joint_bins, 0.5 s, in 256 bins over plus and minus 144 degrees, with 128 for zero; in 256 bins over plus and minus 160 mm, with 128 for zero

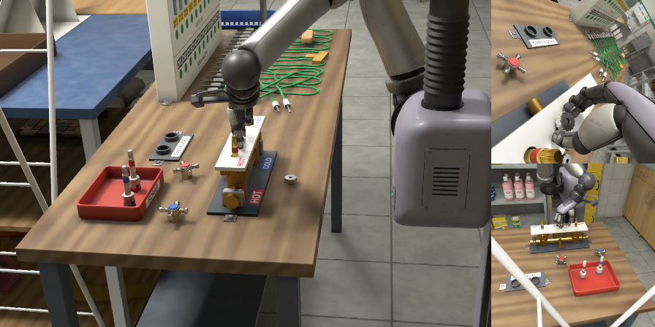R joints 160 9 31 112 -54 -79 130, 425 -124 911, -1 0 -100, 20 -98 0, 29, tips 12 18 104, 20 59 105, 5 60 105, -8 36 47. Torso joints 595. Base. Camera 168 1147 1495, 17 -88 -44, -99 -16 -6

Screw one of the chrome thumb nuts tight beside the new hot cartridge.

121 164 140 141 100 136 85 99 129 128 128 128 129 128 129 128 128 128 127 133 129 128 128 128
